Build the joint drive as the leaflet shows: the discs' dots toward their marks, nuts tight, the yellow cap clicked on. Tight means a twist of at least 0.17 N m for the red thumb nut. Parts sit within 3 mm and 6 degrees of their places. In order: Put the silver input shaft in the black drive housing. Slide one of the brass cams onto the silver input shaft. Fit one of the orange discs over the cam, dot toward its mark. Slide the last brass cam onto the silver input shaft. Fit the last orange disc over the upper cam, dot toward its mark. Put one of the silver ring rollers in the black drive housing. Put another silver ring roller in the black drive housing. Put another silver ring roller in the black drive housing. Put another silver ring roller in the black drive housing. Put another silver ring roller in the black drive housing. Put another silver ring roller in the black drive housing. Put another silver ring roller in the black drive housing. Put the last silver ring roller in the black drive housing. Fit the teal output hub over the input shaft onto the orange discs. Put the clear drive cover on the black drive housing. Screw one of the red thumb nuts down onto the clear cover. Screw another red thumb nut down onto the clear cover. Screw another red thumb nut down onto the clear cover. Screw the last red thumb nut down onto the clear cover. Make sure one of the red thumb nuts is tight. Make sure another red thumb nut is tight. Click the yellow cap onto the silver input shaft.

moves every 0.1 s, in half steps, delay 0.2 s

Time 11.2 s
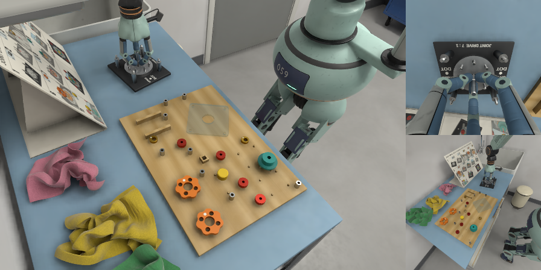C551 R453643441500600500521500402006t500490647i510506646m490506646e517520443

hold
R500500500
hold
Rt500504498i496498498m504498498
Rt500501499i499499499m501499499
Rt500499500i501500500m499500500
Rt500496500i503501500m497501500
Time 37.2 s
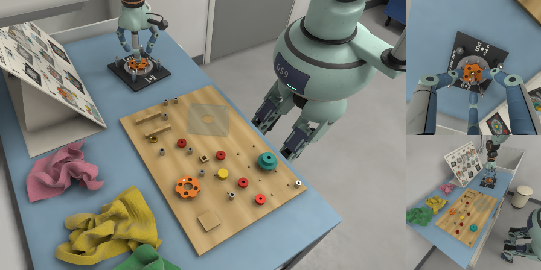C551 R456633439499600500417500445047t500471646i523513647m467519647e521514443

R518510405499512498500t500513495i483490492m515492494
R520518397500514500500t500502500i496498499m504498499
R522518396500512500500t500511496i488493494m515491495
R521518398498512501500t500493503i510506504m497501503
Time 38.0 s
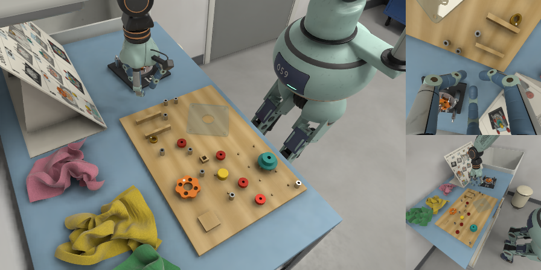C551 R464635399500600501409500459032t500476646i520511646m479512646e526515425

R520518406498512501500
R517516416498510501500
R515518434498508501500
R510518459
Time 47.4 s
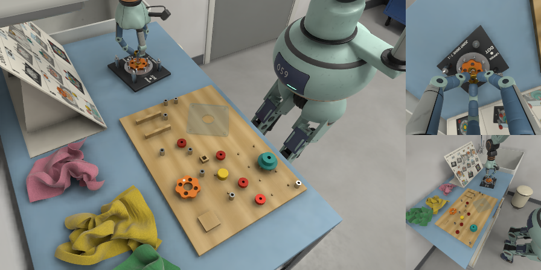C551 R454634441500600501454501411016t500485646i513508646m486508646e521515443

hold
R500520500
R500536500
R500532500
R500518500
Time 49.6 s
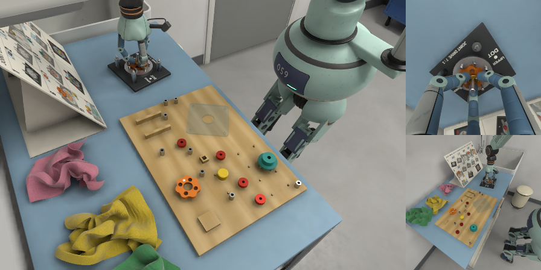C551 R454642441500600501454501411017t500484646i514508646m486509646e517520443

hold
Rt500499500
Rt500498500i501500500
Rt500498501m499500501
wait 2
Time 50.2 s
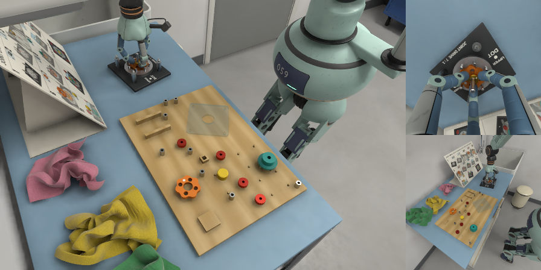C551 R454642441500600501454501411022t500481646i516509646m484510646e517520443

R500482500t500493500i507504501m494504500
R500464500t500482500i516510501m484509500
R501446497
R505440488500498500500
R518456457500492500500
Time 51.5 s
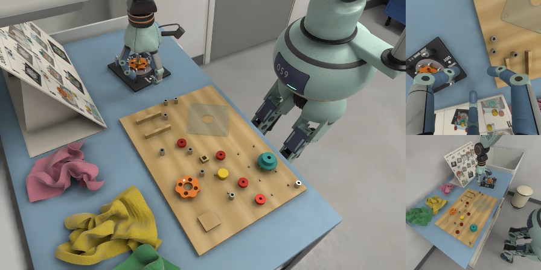C551 R466632409500600501471501404060t500462647i532519647m467519647e528511429

R539512398497484499500
R541512397498484501500
R540512395498482501500
R542512395499482498500
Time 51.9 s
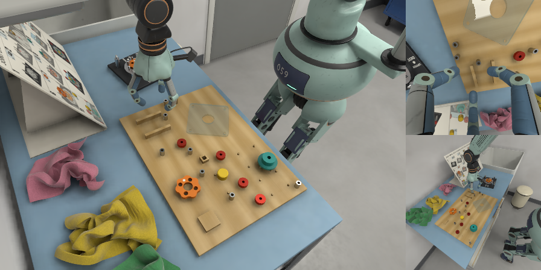C551 R475634387500600501482501402060t500462647i532519647m467519647e531513418

R541510397499484498500
R540510400498484501500
R541510397498484501500
R541512397500484500500
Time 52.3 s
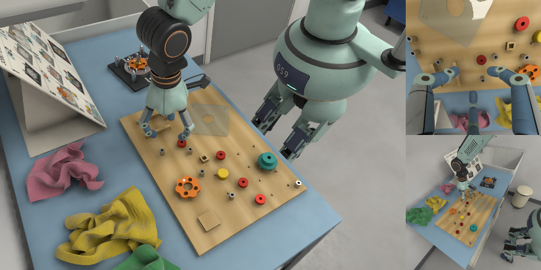C551 R484637365500600501495501400060t500462647i532519647m467519647e535518407

R537512399499484498500
R533512413497486499500
R527514431498488501500
R518516457498492501500
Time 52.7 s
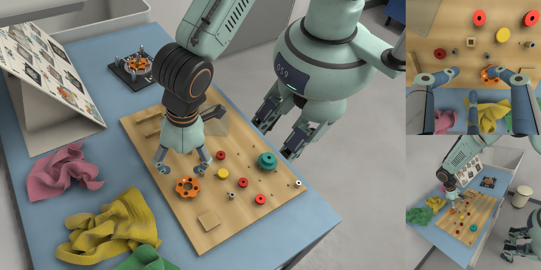C551 R493639342500600502507502400060t500462647i532519647m467519647e538525395

R508516477
R503510492
hold
hold
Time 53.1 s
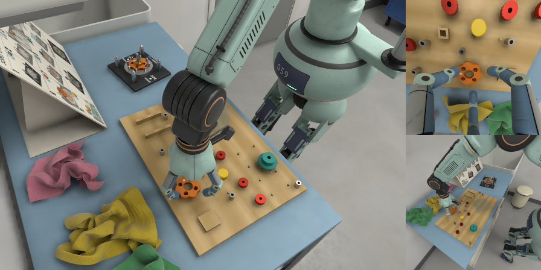C551 R497642332500600501513501401060t500462647i532519647m467519647e540531389

hold
Rt500485500i494496500m504498500
hold
hold
hold
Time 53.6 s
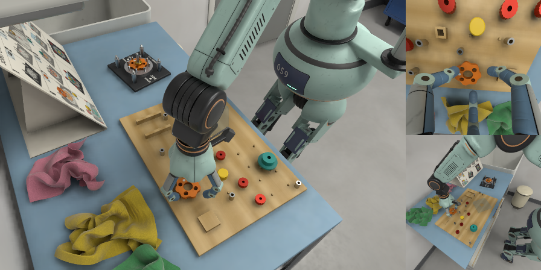C551 R497643332500600501513501401061t500460647i532519647m467519647e540531389

hold
hold
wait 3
R500510500
R497520499
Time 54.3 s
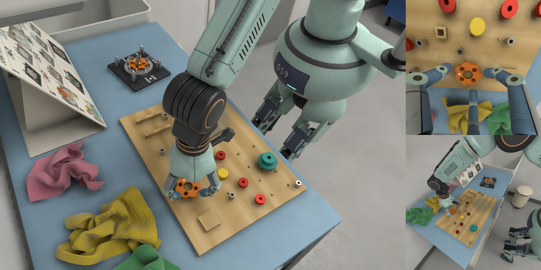C551 R497643332500600501513501401062t500448647i526515647m471517647e540531389

R496522500
R497516499
R500510500
hold
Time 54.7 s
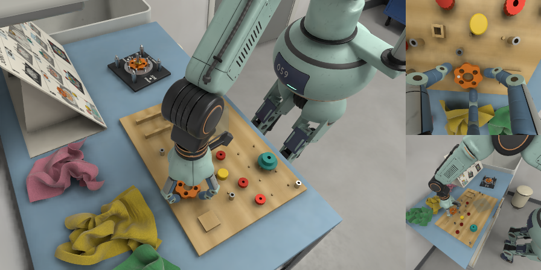C551 R496646332500600501513501401062t500448647i526515647m471517647e539533388

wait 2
Rt500507500i496498500m504498500
hold
Ri496498500m504498500
Ri497498500
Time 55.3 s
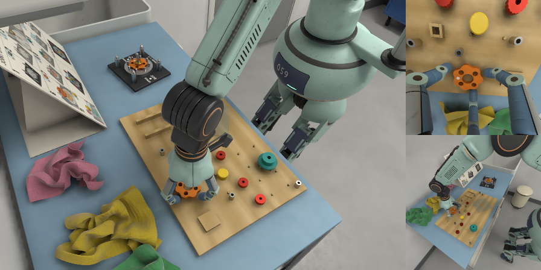C551 R496647332500600501513501401061t500449647i526515647m471516647e539534388

Rt500501500
hold
Ri498499499
Rt500502500i498498499m502499499
Rm503498499
Rt500503499m504498498
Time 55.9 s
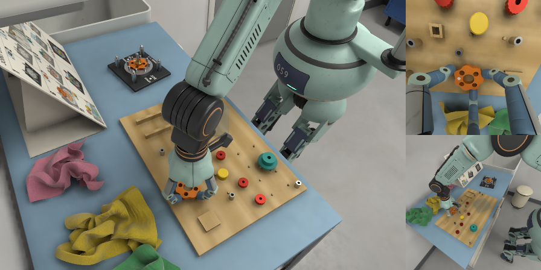C551 R496647332500600501513501401051t500454647i522513647m475515647e539534388

Rt500503499i498498499
Rm504498499
R498496501t500503499i498499499
R498484505500502500500i497499498m503498500
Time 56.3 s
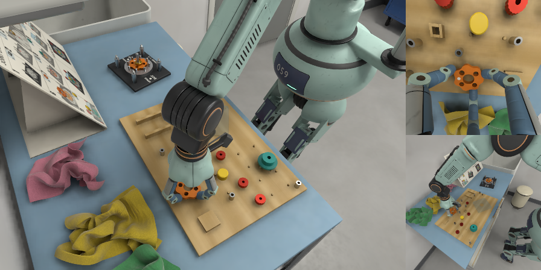C551 R496647332500600501513501401050t500455646i522512647m476514646e539534388

R494474514500510500500t500503500
R485472540500530500500
R474476566500552500500
R466482586499566498500
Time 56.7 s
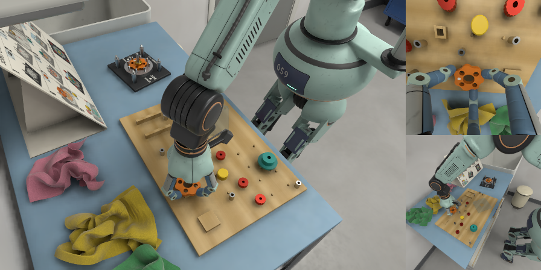C551 R496644333500600501510501401050t500455646i522513646m476514647e539532389

R463488594499572498500
R461488597502574499500
R462488599502574499500
R462488599502574499500
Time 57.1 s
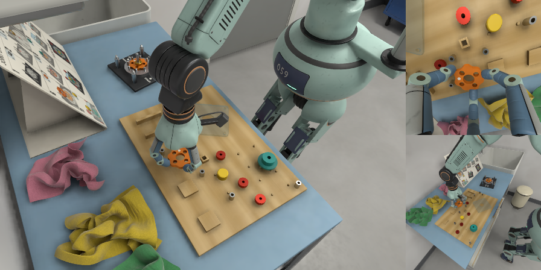C551 R489640350500600500465500406050t500455646i522513646m476514647e536523399

R461488597500574500500
R463488596500574500500
R463488596502576499500
R462488599502576499500
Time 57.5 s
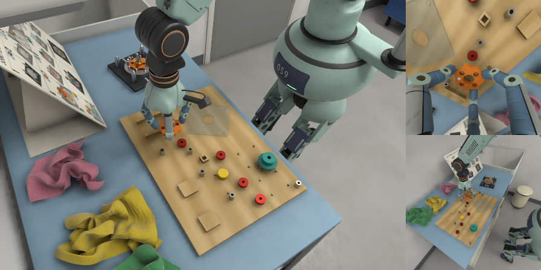C551 R481637371500600500421500439050t500455646i522513646m476514647e533517410

R461488597503574501500
R463490596502574499500
R463488596500574500500
R463488596501574502500
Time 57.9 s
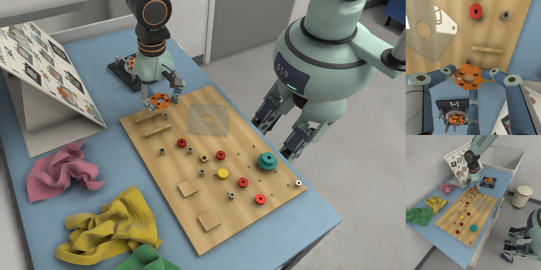C551 R472635393500600500400500492050t500455646i522513646m476514647e530513421

R461488597503574501500
R463488596502574499500
R463488596500574500500
R462488595500572500500
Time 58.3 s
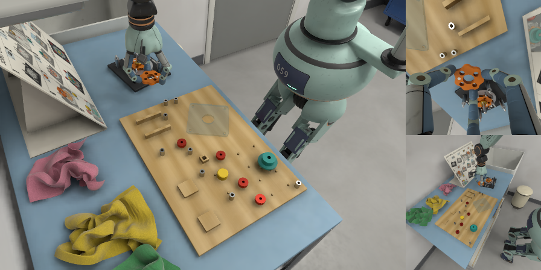C551 R464632414500600500412500547050t500455646i522513646m476514647e527512431

R464490591502570499500
R470498577503560501500
R477506559501546502500
R486514534500526500500
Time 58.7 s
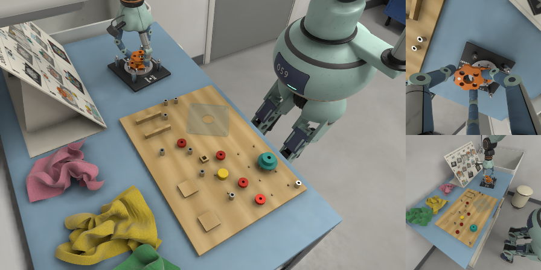C551 R456630434501600500449501586050t500455646i522513646m476514647e523512441

R494518514502510499500
hold
R500504500501500502500
R500500500
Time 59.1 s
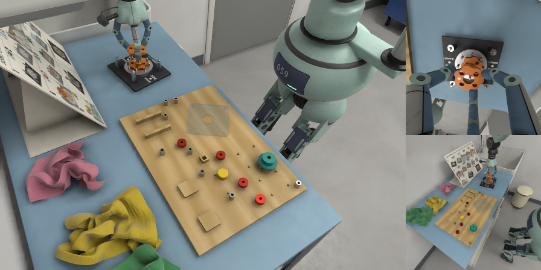C551 R453632443501600500470500595050t500455646i522513646m476514647e521515445

hold
R500502500
R502514499
R502526499
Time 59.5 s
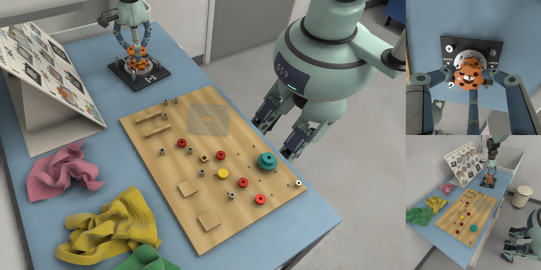C551 R453633443500600501470499595050t500455646i522513646m476514647e521515444

R500532500500502500500
R500532500
R500524500
R500514500
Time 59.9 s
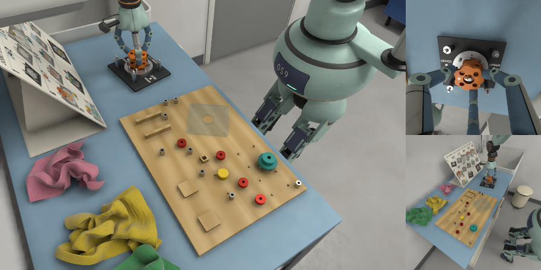C551 R453637443500600501470499596050t500455646i522513646m476514647e519518444

R500508500
R498506501
hold
R499502498
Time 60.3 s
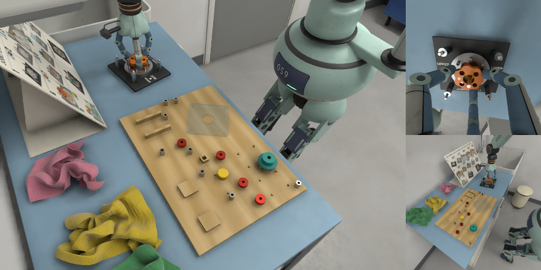C551 R453641443500600501471499596050t500455646i522513646m476514647e517520444

R503500496
R504502498
R503502501
R502502504
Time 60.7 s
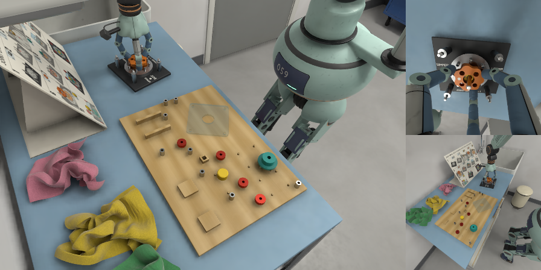C551 R453642442500600501471499596050t500455646i522513646m476514647e517520444

R499502503
R498504501
hold
hold
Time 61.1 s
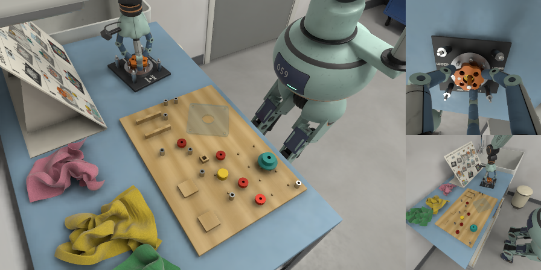C551 R453642443500600501471499596050t500455646i522513646m476514647e517520444

hold
Rt500491500i503502500m497502500
Rt500490500
Rt500490500i502501499m498501499
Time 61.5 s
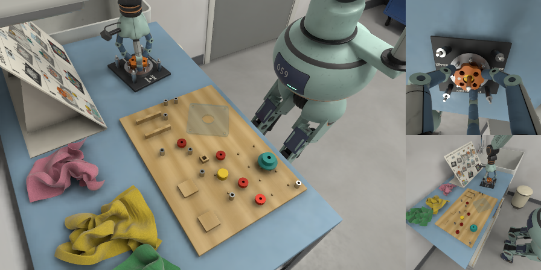C551 R453643443500600501471499596050t500455646i522513646m476514647e517520444

Rt500496500i503502500m497502500
Rt500501500m497502500
Rm497501500
hold
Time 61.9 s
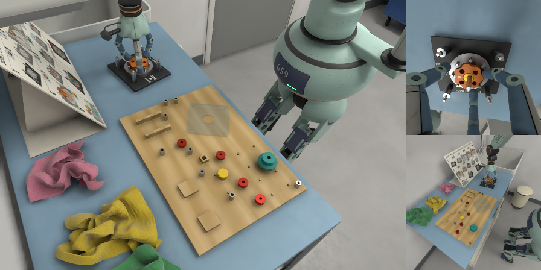C551 R453642443500600501471499596061t500445647i525515646m473516647e517520444

Ri500500501
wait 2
R500484500t500512500i491495500m510494500
R500466500i490494500
R502450499t500512500i495497500m511494500
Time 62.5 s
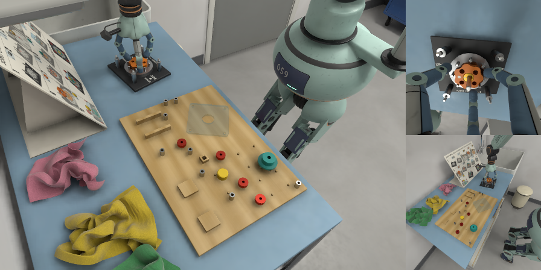C551 R453642443500600501471499596062t500447647i526515647m471517647e517520444

R505444493500502500500t500512500i495497500m505498500
R522456473499510498500t500512500m504498500
R541476449499520498500t500512500
R556496430500528500500t500512500
